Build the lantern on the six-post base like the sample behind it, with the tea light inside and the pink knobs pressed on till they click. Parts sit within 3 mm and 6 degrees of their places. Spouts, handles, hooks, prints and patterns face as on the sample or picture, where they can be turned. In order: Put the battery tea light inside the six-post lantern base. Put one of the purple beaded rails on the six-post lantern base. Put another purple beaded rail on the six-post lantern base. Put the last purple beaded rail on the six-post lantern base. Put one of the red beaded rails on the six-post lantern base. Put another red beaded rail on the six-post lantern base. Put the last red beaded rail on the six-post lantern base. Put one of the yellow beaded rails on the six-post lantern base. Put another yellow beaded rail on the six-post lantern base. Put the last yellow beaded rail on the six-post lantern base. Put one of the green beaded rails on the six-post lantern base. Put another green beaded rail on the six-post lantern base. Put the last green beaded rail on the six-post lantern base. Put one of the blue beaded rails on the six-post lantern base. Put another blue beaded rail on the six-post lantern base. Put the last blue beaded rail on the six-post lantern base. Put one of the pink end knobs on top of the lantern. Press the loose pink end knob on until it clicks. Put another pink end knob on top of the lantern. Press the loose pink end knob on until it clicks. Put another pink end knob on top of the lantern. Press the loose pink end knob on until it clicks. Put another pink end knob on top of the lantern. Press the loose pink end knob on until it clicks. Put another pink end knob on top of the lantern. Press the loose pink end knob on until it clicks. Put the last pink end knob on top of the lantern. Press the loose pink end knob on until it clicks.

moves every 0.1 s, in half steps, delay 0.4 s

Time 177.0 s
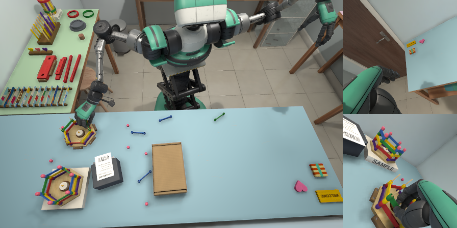C561 R391708348476595481449471419000t519547621i522563625m505556624r488552620l472565610e410652461 L661626426500600500462500593096t515512623i521394624m504394625r487393622l472396602e646644500

R497496495t500498500i500503500m500503500r500504500l500504500
R498478497t500498500l500502500
R499460498i500500499l500499500
R502442499t499500499i500498500
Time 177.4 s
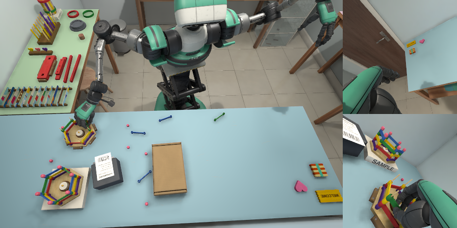C561 R390708348476595481449471419001t519545622i522564626m505557624r488554620l472567610e410651461 L661626426500600500462500593096t515512623i521394624m504394625r487393622l472396602e646644500

R505436497500498500500i500496500
R526448481502492499500
R551466461500486497500t499495501m500501500r500504501l500499500
R577482442502482496500t498492502m499502500r500505501e478502449
